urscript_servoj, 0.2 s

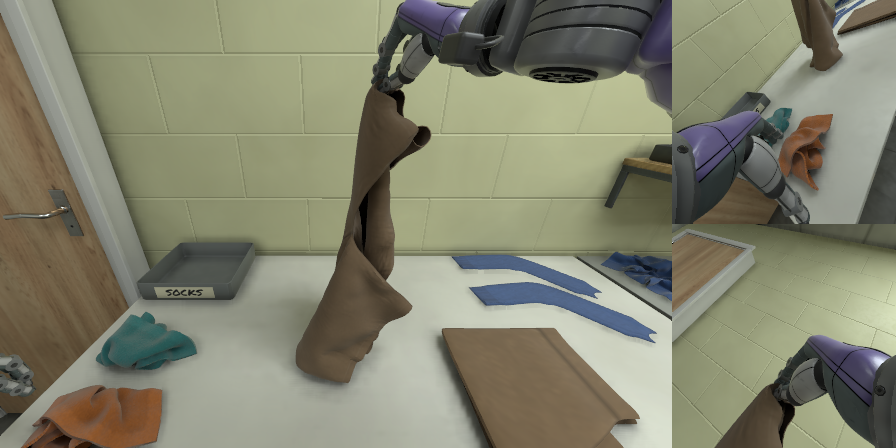R joints -17 133 73 109 39 -34 81, 608 -67 1330, 74 34 -57, 52 24 82, 0, tips 16 39 125, 22 53 126, 10 55 127, -12 47 121. L joints 108 107 -87 103 116 -52 -43, 381 480 932, 0 0 -100, -87 49 0, 96, tips 15 12 123, 21 -106 124, 4 -106 125, -13 -107 122. Torso joints 391. Base. Head 0 25. Camera 191 0 1304, 91 0 -42, 0 -100 0
servoj([-0.2922, 2.3160, 1.2763, 1.8938, 0.6803, -0.5938, 1.4098]) # right
rq_move(255) # right
set_thumb([0.016, 0.039, 0.125]) # right
set_index([0.022, 0.053, 0.126]) # right
set_middle([0.010, 0.055, 0.127]) # right
set_ring([-0.012, 0.047, 0.121]) # right
servoj([1.8799, 1.8617, -1.5128, 1.8053, 2.0264, -0.9032, -0.7523]) # left
rq_move(0) # left
set_thumb([0.015, 0.012, 0.123]) # left
set_index([0.021, -0.106, 0.124]) # left
set_middle([0.004, -0.106, 0.125]) # left
set_ring([-0.013, -0.107, 0.122]) # left
set_torso([0.391])
set_base([0.000, 0.000, 0.0000])
set_head([0.0016, 0.4361])

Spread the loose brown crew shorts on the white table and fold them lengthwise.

servoj([-0.2919, 2.3152, 1.2776, 1.8949, 0.6794, -0.5944, 1.4109]) # right
set_thumb([0.020, 0.082, 0.101]) # right
set_index([0.019, 0.029, 0.113]) # right
set_middle([0.005, 0.040, 0.119]) # right
